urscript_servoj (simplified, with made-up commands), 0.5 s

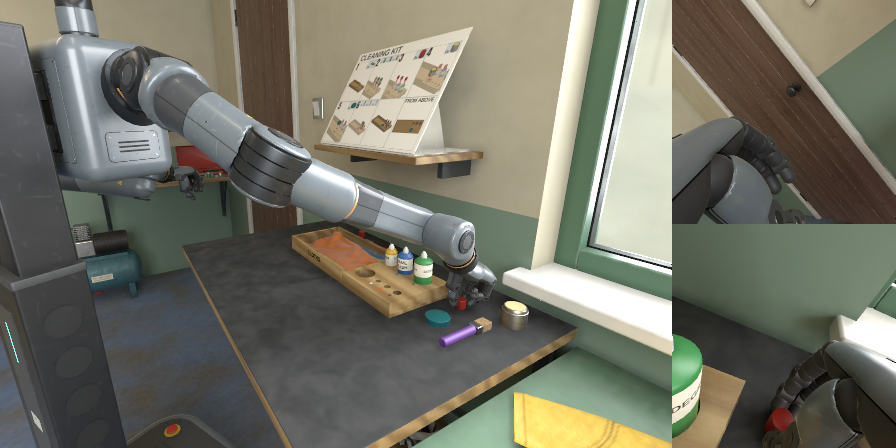R joints -13 66 -6 75 74 -28 19, 444 -662 20, 13 21 -97, 84 -54 0, 17, tips 17 28 124, 25 62 125, 6 62 124, -13 40 67. L joints -20 56 -36 135 -42 -69 91, 432 262 164, 47 18 -86, -81 -30 -50, 25, tips 17 -26 123, 25 -67 124, 6 -67 124, -14 -67 121. Torso joints 728. Camera -308 -841 417, 79 54 -29, 56 -83 -1
right: servoj([-0.2249, 1.1539, -0.1016, 1.3070, 1.2931, -0.4824, 0.3278])
right: rq_move(209)
right: set_thumb([0.017, 0.028, 0.124])
right: set_index([0.025, 0.062, 0.125])
right: set_middle([0.006, 0.062, 0.124])
right: set_ring([-0.013, 0.040, 0.067])
left: servoj([-0.3544, 0.9740, -0.6316, 2.3561, -0.7392, -1.1964, 1.5826])
left: rq_move(189)
left: set_thumb([0.017, -0.026, 0.123])
left: set_index([0.025, -0.067, 0.124])
left: set_middle([0.006, -0.067, 0.124])
left: set_ring([-0.014, -0.067, 0.121])
set_torso([0.728])

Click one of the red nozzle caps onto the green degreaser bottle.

right: rq_move(255)
right: set_thumb([0.018, 0.049, 0.117])
right: set_index([0.024, 0.050, 0.121])
right: set_middle([0.006, 0.053, 0.121])
right: set_ring([-0.013, 0.040, 0.064])
left: set_thumb([0.017, -0.026, 0.124])
left: set_index([0.026, -0.068, 0.125])
left: set_middle([0.006, -0.068, 0.124])
left: set_ring([-0.014, -0.068, 0.121])
